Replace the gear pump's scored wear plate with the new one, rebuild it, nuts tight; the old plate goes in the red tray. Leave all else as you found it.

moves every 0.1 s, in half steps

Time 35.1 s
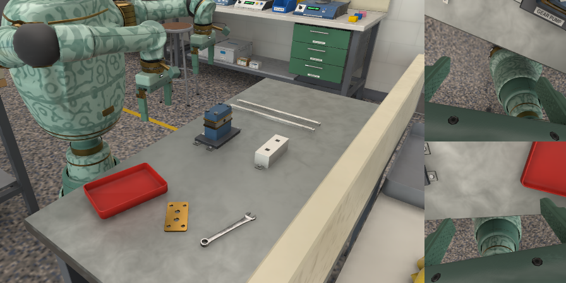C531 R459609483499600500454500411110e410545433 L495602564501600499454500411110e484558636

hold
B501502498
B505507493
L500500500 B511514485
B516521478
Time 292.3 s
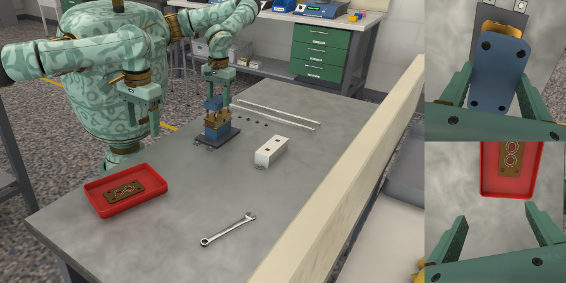C531 R456604447499600500421499561074e387555430 L507620523500600499420501560054e537551588

L502502499
L500508500501500497500
L498510501
L498506501
L499502503
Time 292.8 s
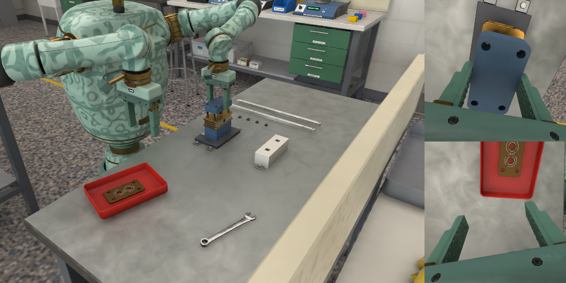C531 R456604447499600500421499561074e387555430 L508622523501600499420501560054e537553587

hold
hold
hold
L498510501
L498526501
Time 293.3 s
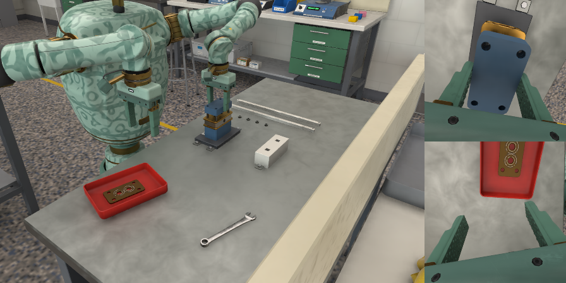C531 R456604447499600500421499561074e387555430 L508625523501600499420501560054e537554587

L500528500
L498518501
L498506501
hold
hold
L500502500500500500520
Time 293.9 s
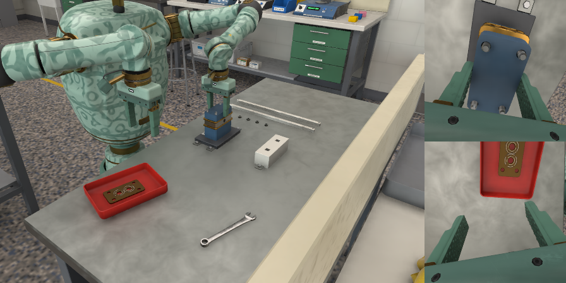C531 R456604447499600500421499561074e387555430 L508629523501600500420501560054e538557586

hold
hold
hold
hold
hold
L498468501
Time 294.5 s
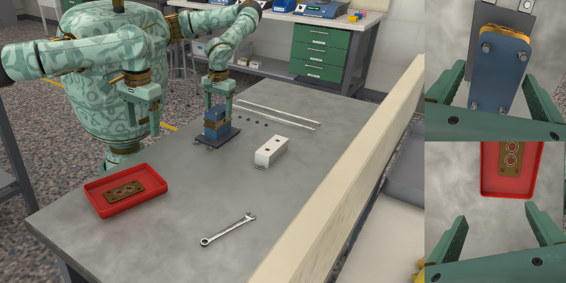C531 R456604447499600500421499561074e387555430 L508629523501600500420501560074e538557586

L502442504
L513444516
L530462532500500500460
L550482548500500500460
L563494559500500500461
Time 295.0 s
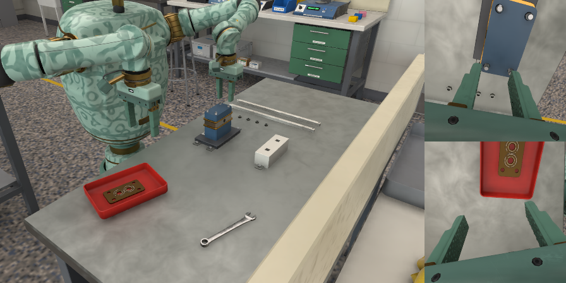C531 R456604447499600500421499561074e387555430 L516618531501600499420501560034e538552597

L568500564
L568500564500500500500
L564500561
L559500557
L547500543
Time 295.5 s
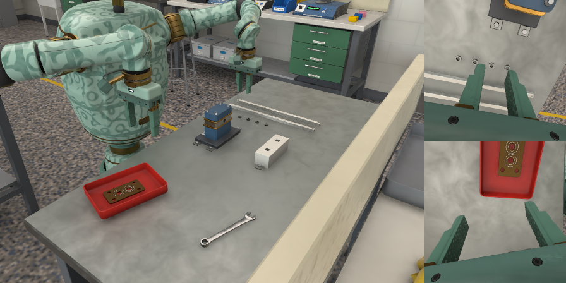C531 R456604447499600500421499561074e387555430 L533618547501600499420501560027e537558618

L532498531
L516498517
L505498504500500500500
hold
hold
L498500501
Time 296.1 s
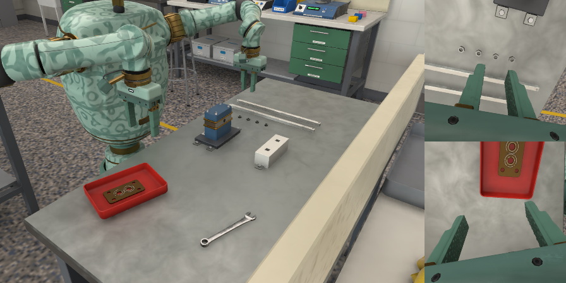C531 R456604447499600500421499561074e387555430 L536618550501600499420501560027e536559623

hold
B496501503
B486502511
B477503518
B477503518
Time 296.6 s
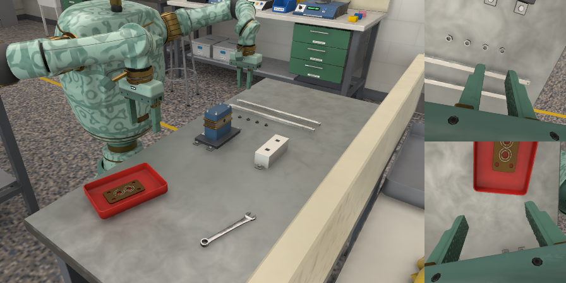C531 R456604454499600500419499558074e387555433 L532618559501600499418501557027e530559630

B486502511
hold
hold
hold
hold
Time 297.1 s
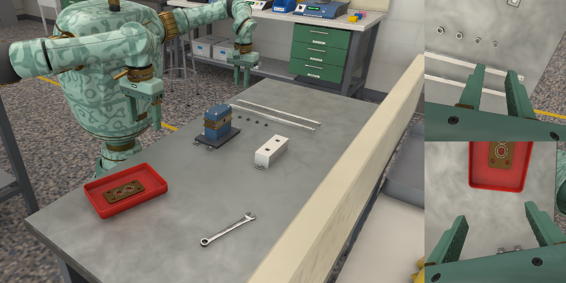C531 R456604455499600500418499557074e387555436 L531618562501600499417501556027e527559635

hold
hold
hold
hold
hold
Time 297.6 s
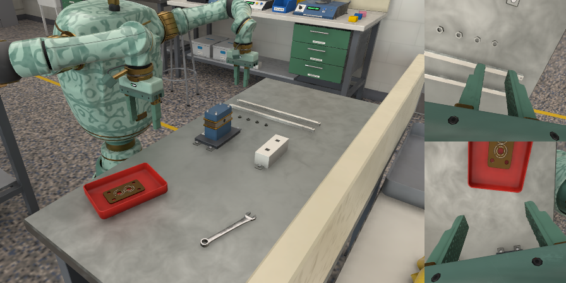C531 R456604456499600500418499557074e387555436 L531618562501600499417501556027e527559635

L498518501
L500542500
L500564500
L500580500
L500588500
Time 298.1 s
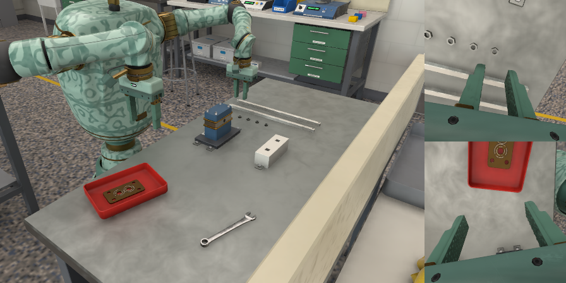C531 R456604456499600500418499557074e387555436 L531634562501600499417501556027e528565634

L500584500
L498566501
L498546501
L500524500
hold
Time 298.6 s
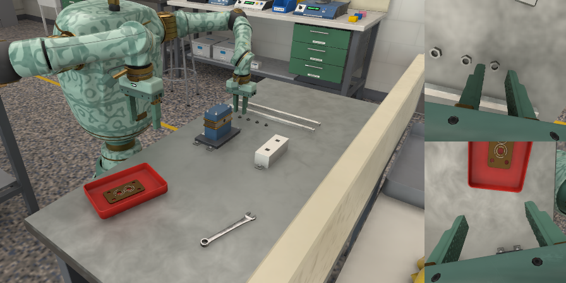C531 R456604456499600500418499557074e387555436 L531648562501600499417501556027e529573632

hold
hold
L498510501
L499522498500502500500
L499524498
L499518498
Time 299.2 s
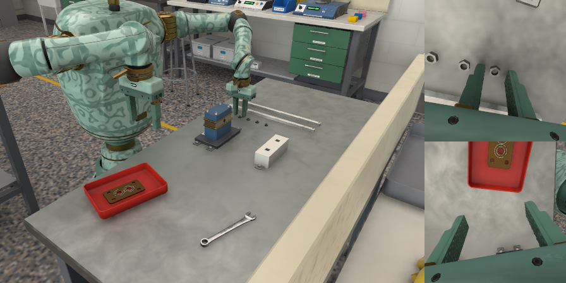C531 R456604456499600500418499557074e387555436 L531651562501600499418501557027e529575631

L500510500
hold
hold
L498498501500500500473
hold
